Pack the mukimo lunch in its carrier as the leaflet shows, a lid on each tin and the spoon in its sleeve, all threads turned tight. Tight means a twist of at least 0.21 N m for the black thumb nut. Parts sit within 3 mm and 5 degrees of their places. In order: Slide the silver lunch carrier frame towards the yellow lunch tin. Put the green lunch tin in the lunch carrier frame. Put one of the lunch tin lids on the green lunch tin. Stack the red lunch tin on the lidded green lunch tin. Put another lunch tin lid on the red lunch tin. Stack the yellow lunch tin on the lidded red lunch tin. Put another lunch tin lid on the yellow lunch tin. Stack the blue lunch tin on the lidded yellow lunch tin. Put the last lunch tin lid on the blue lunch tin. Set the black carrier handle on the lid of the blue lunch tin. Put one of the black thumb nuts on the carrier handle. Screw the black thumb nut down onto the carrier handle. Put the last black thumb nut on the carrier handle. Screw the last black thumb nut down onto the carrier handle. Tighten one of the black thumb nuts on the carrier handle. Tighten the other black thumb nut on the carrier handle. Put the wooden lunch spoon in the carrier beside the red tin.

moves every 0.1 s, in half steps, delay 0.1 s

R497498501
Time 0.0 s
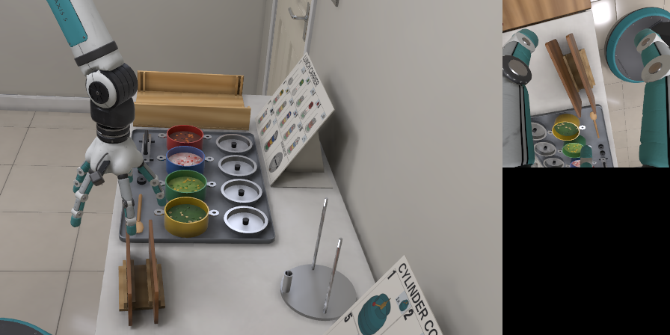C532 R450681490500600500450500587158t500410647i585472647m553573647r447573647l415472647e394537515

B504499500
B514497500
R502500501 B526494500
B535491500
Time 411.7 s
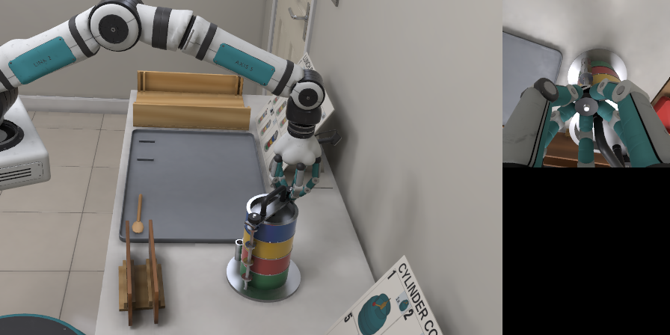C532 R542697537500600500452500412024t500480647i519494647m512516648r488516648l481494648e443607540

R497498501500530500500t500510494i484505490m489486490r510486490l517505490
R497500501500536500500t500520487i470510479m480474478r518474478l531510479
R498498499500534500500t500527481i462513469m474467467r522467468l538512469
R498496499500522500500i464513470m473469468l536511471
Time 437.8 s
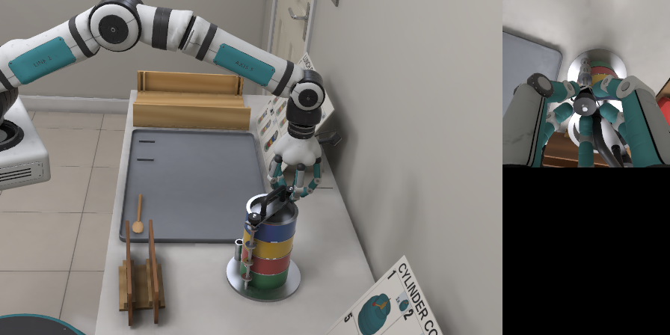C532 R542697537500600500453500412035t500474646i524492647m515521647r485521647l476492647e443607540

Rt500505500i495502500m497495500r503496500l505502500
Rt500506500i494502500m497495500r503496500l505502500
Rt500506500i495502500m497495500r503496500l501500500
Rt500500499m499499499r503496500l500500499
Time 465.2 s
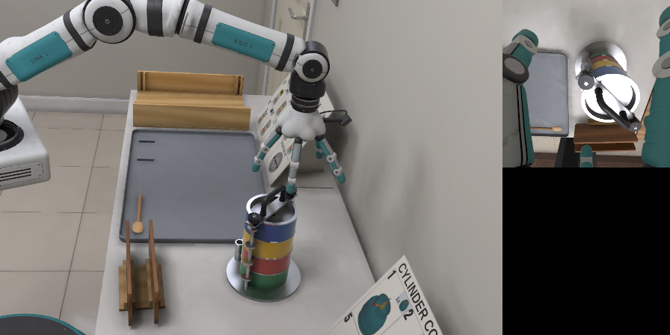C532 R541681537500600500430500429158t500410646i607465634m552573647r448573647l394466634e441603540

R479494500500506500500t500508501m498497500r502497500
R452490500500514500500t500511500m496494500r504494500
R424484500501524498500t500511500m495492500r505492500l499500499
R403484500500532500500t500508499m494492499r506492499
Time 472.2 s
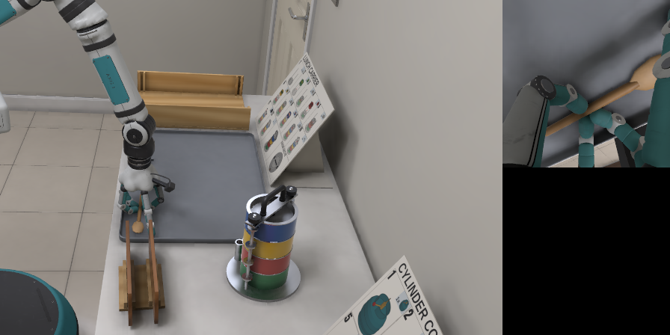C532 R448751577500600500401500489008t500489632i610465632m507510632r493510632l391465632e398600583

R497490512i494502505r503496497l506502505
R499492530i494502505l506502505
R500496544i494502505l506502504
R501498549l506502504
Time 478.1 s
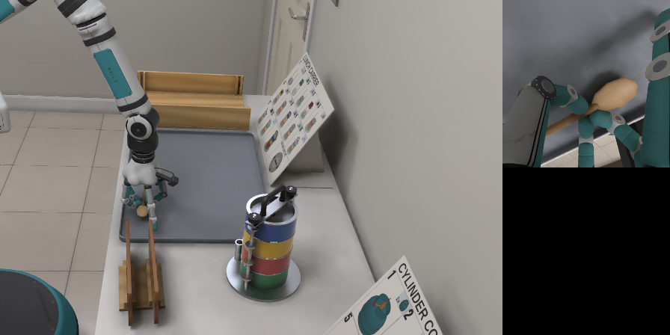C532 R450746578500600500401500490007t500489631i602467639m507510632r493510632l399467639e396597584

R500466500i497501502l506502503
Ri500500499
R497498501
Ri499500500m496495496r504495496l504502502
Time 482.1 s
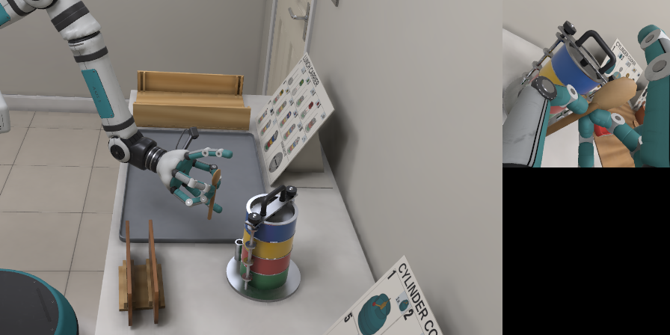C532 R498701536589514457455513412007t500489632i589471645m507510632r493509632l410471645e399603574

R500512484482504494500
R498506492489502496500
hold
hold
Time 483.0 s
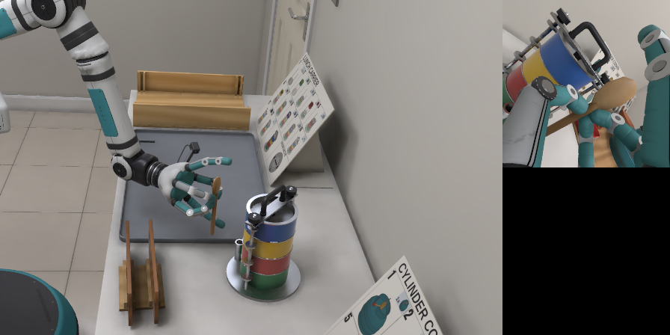C532 R499704531588501452452500412007t500489632i589471645m507510632r493509632l410471645e404611572

R558504511
R558510511
R548520509
R531524506
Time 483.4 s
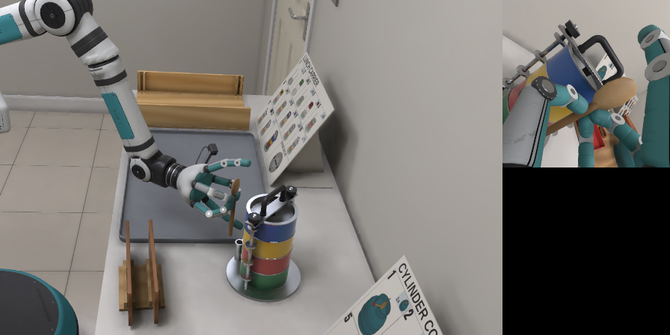C532 R512706533588501452452500412007t500489632i589471645m507510632r493509632l410471645e407616574

R512520503
R502514501
R497514501
R497510501
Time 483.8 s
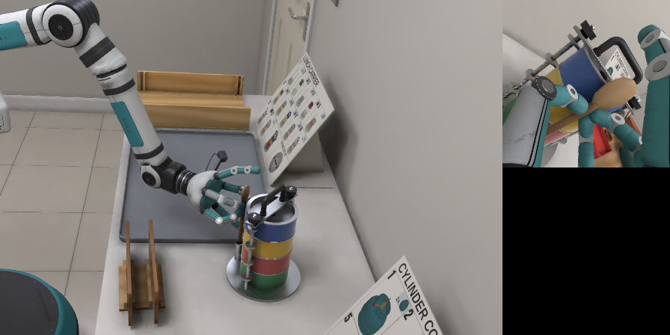C532 R516711534588501452452500412007t500489632i589471645m507510632r493509632l410471645e410622575

R497506501
hold
hold
hold
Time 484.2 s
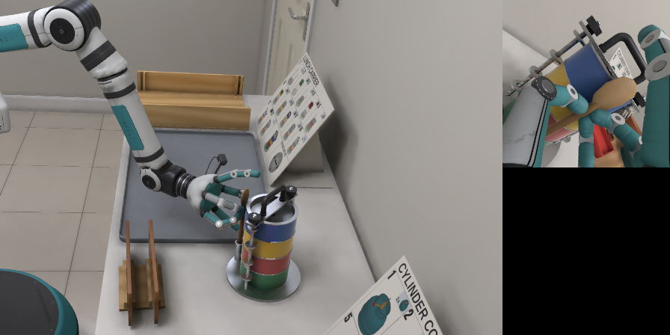C532 R516713534588501452452500412007t500489632i589471645m507510632r493509632l410471645e411624575

R497514501
R497532501
R497540501
R497536501
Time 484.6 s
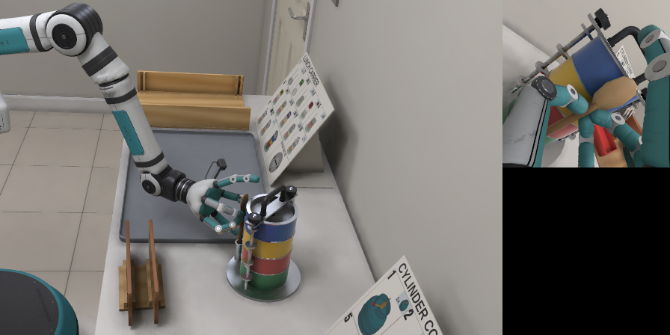C532 R516717534588501452452500412007t500489632i589471645m507510632r493509632l410471645e412627574

R496526500
R496516500
R497506501
hold
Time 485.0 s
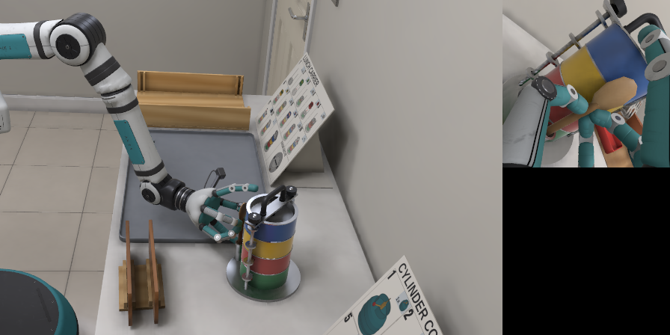C532 R516723533588501452452500412007t500489632i589471645m507510632r493509632l410471645e413632574

hold
hold
Rt500502499m497497498r503498498
Rt500500501m500499500r500499500
Rt500499500m500501500r500501500
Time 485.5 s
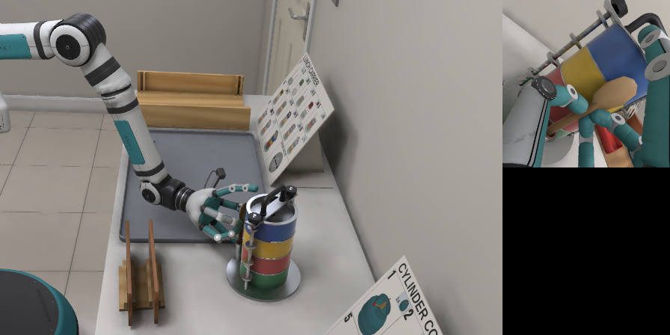C532 R516723534588501452452500412007t500489632i589471645m507510632r493510632l410471645e414632574

Rm501501499r499501499
Rt500499498r499501499
Rt500498500i502500499m501501500r499501500l498499499
Rt500495500i503499499m503504500r497504500l497499499
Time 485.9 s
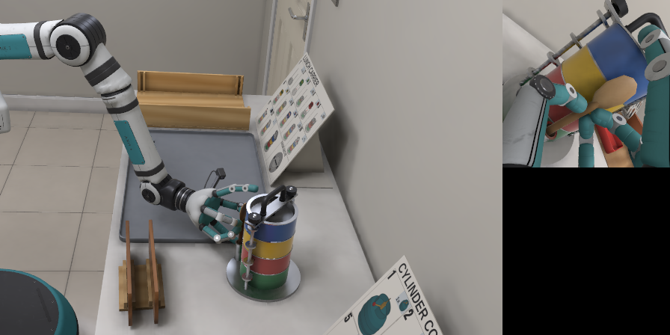C532 R516723534588501452452500412010t500487632i589471645m508511632r492511632l410471645e414632574

R496496500t500492500i513496493m505507500r495507500l488496493
R494494503t500490500i516495491m506509500r494509500l486495491
R491494504t500489501i515495490m507509501r493510501l487496491
R482490511t500489501i511497491m507510501r493510501l488496491
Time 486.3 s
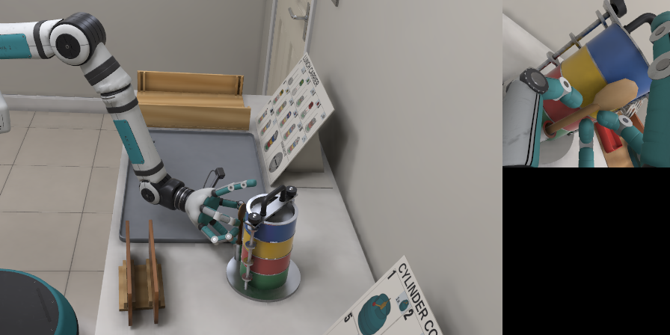C532 R516723534588501452452500412025t500479632i600467639m512517632r488517632l401468640e413632574

R469488517t500489504i505499496m507510505r493510505l488496491
R456478523t500489508i506498495m507510509r493509509l489497490
R451466525t500490510m507509512r493509512l496499496
R453464526t500491509m506508509r494508509
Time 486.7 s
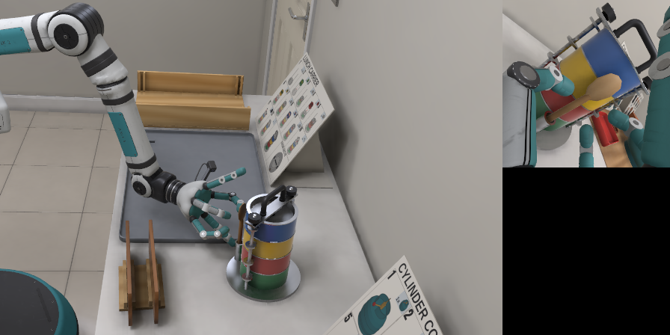C532 R509719538588501452452500412058t500463639i610464632m522530639r478530639l388464630e412627576

R459466523t500491505i503499497m507509505r494509505l497499497
R474478513t500490502m506509502r494509502
Rt500492501m505506501l496499496
R497498501l497499497
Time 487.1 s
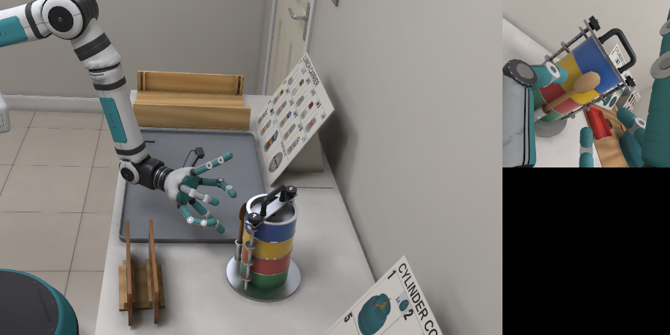C532 R502714541588502452452500412084t500451646i611464631m529541646r471541646l389464631e409619578

Rt500497501r499501500
hold
Rt500499500
hold
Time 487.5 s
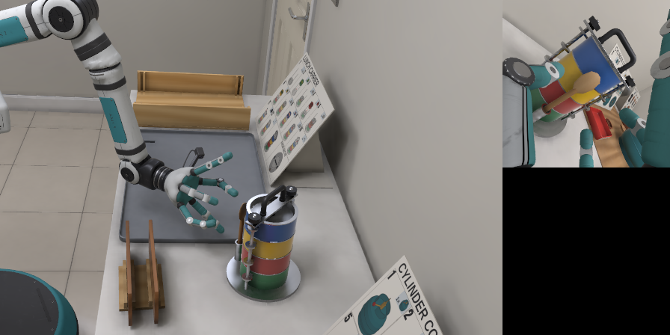C532 R502714541588501452452500412089t500447647i611464631m531542647r469543647l388464630e409619578

hold
hold
hold
hold
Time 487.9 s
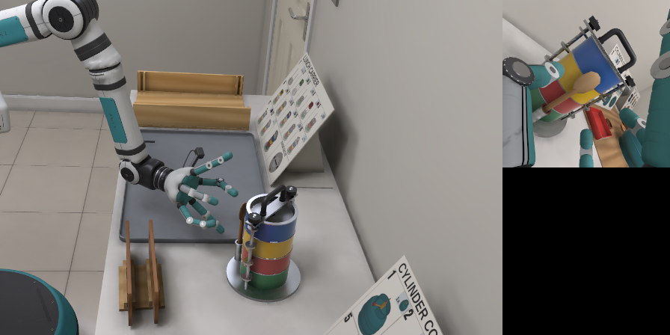C532 R502714541588501452452500412089t500447647i611464631m531542647r469543647l388464630e409619578

done
